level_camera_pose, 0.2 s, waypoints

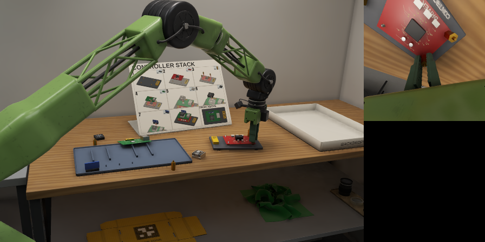R 279 557 1356, -1 100 0, 50 1 87, 12. Base. Camera 1402, 1 33 94, 100 -2 0
R570639589499600500550501587012 B500500500

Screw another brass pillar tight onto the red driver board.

R570639589499600499576501565007 B499500500
